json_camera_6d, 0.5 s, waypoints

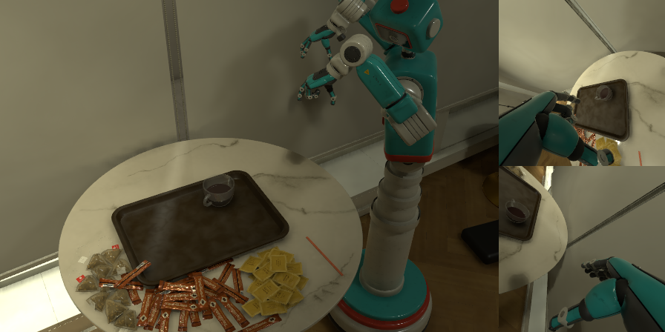R 185 -300 1487, 1 78 62, -97 -15 21, 63, tips 10 -8 81, 14 69 82, 3 70 83, -8 70 80, -19 69 68. L 155 -153 1264, 1 78 62, 97 15 -21, 46, tips 10 7 79, 10 -69 80, 4 -29 49, -7 -26 44, -14 -25 40. Camera 1026, -1 -78 -62
{"right": {"position": [0.185, -0.300, 1.487], "rotation": [-0.258, 0.604, -0.754, -0.966, -0.150, 0.211], "gripper": 0.063, "thumb": [0.010, -0.008, 0.081], "index": [0.014, 0.069, 0.082], "middle": [0.003, 0.070, 0.083], "ring": [-0.008, 0.070, 0.080], "little": [-0.019, 0.069, 0.068]}, "left": {"position": [0.155, -0.153, 1.264], "rotation": [0.259, -0.604, 0.754, 0.966, 0.150, -0.211], "gripper": 0.046, "thumb": [0.010, 0.007, 0.079], "index": [0.010, -0.069, 0.080], "middle": [0.004, -0.029, 0.049], "ring": [-0.007, -0.026, 0.044], "little": [-0.014, -0.025, 0.040]}}

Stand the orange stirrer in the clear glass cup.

{"right": {"position": [0.183, -0.304, 1.484], "rotation": [-0.259, 0.603, -0.754, -0.966, -0.151, 0.211], "gripper": 0.063, "thumb": [0.010, -0.008, 0.081], "index": [0.014, 0.069, 0.082], "middle": [0.003, 0.070, 0.083], "ring": [-0.008, 0.070, 0.080], "little": [-0.019, 0.069, 0.068]}, "left": {"position": [0.154, -0.156, 1.262], "rotation": [0.259, -0.603, 0.754, 0.966, 0.151, -0.211], "gripper": 0.047, "thumb": [0.010, 0.007, 0.079], "index": [0.010, -0.069, 0.080], "middle": [0.005, -0.029, 0.049], "ring": [-0.007, -0.026, 0.045], "little": [-0.013, -0.025, 0.041]}}
